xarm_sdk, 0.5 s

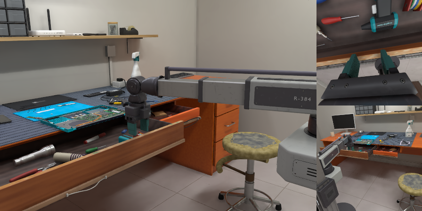R 699 190 775, 0 0 -100, 0 -100 0, 56. Base. Camera -113 971 1147, 65 -72 -24, -75 -67 -2
arm.set_servo_cartesian([698.7, 190.0, 775.3, 179.9, -0.2, -0.3])
arm.set_gripper_position(504)
base.move(0.0, 0.0, 0.0)

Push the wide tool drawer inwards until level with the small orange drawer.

arm.set_servo_cartesian([646.1, 210.9, 775.4, 180.0, 0.0, -0.4])
base.move(0.0, 0.2, 0.0)
